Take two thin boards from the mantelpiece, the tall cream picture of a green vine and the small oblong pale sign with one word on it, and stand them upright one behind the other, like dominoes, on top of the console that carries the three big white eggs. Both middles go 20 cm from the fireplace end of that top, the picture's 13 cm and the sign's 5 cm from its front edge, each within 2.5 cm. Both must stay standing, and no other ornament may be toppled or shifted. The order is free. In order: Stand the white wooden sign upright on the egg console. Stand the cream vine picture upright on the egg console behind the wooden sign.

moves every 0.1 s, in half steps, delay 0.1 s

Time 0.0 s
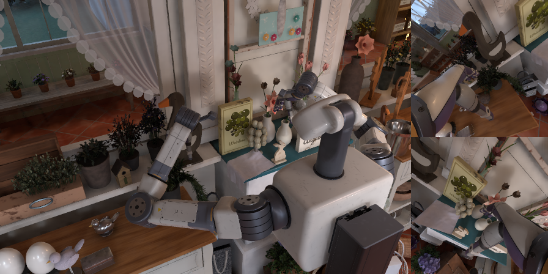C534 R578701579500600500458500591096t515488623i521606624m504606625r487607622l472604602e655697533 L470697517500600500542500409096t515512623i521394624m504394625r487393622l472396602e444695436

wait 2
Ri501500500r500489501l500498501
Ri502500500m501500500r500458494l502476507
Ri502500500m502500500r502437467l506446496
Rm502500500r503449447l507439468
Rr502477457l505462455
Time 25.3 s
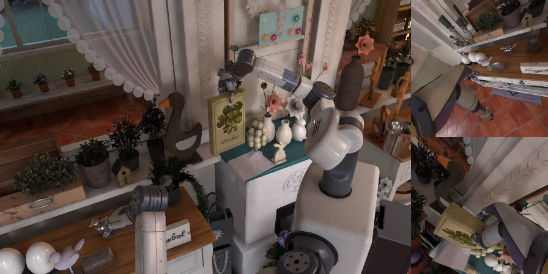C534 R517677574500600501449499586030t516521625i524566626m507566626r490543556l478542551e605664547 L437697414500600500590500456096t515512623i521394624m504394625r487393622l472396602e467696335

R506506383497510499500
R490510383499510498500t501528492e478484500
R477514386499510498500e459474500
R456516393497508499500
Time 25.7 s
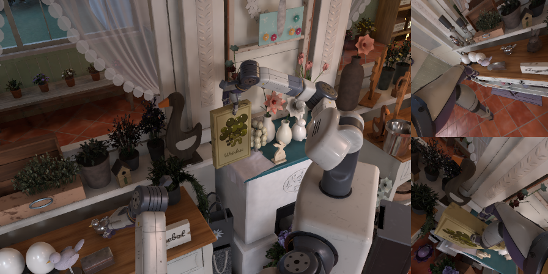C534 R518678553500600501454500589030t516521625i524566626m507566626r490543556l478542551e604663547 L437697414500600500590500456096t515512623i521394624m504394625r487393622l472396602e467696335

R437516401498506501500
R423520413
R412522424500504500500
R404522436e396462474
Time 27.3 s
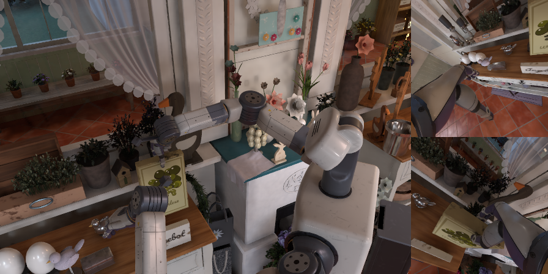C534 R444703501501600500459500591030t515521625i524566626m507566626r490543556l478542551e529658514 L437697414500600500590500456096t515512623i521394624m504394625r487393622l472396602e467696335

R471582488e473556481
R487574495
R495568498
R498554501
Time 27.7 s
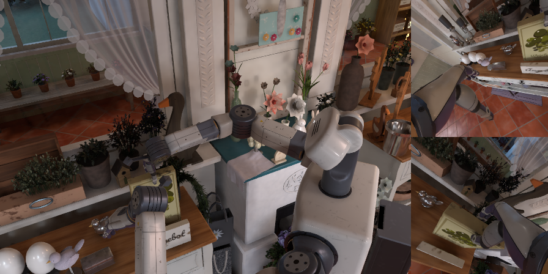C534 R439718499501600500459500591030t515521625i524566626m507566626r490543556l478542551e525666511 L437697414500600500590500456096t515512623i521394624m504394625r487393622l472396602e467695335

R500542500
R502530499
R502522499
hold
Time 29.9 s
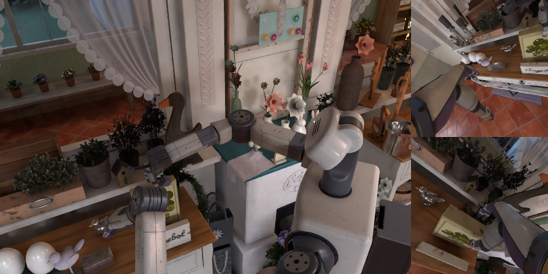C534 R439722499500600500459500591062t515508624i524586626m506586625r490541565l478539559e525667511 L437697414500600500590500456096t515512623i521394624m504394625r487393622l472396602e467695334

R538412488r500499501
R565422479
R588438472
R598454470
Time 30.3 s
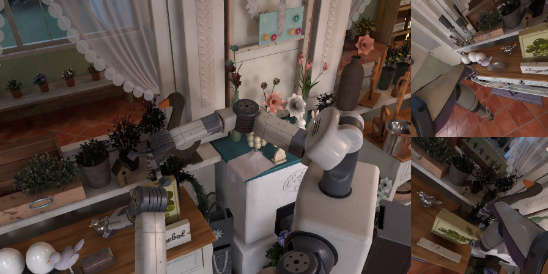C534 R448706496500600500459500591062t515508624i524586626m506586625r490540566l479539560e531658517 L437697414500600500590500456096t515512623i521394624m504394625r487393622l472396602e467695334

R596460471e548450532
R584464474e546432518
R571470477e541436509
R559476480e535446505
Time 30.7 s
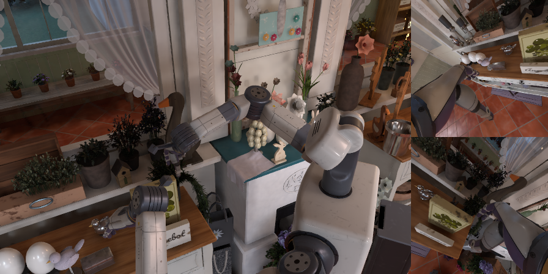C534 R466698491499600501459499591062t515508624i524586626m506586625r490540566l479539560e541647522 L437697414500600500590500456096t515512623i521394624m504394625r487393622l472396602e467696335

R544482486e527460502
R529488492e517474499
R514496496
hold
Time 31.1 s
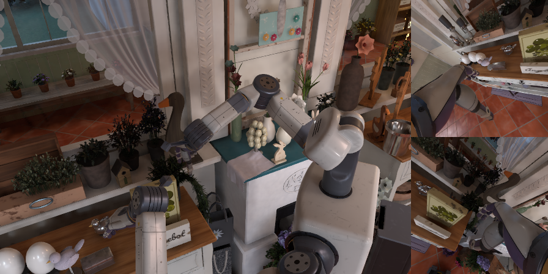C534 R474694488500600500459500591062t515508624i524586626m506586625r490540566l479539560e545642522 L437697414500600500590500456096t515512623i521394624m504394625r487393622l472396602e467696335

hold
hold
hold
hold
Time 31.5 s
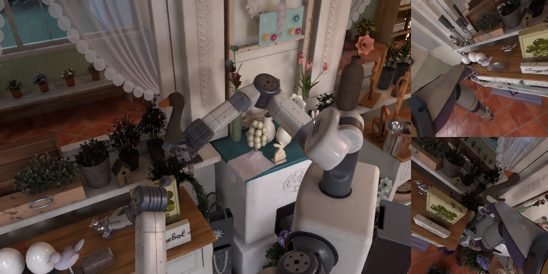C534 R474694488500600500459500591062t515508624i524586626m506586625r490540566l479539560e545642522 L437697414500600500590500456096t515512623i521394624m504394625r487393622l472396602e467696335

hold
hold
hold
hold
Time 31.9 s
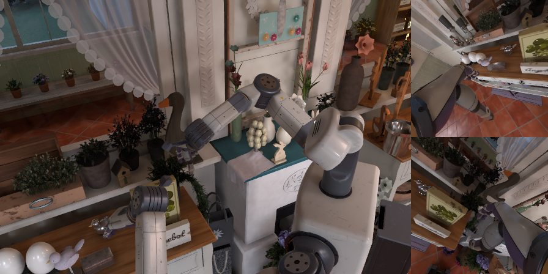C534 R474694488500600500459500591062t515508624i524586626m506586625r490540566l479539560e545642522 L437697414500600500590500456096t515512623i521394624m504394625r487393622l472396602e467696335

hold
hold
hold
hold
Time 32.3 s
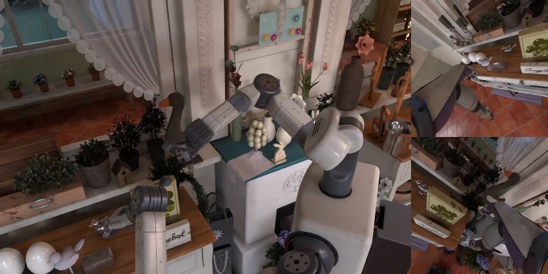C534 R474694488500600500459500591062t515508624i524586626m506586625r490540566l479539560e545642522 L437697414500600500590500456096t515512623i521394624m504394625r487393622l472396602e467696335

done
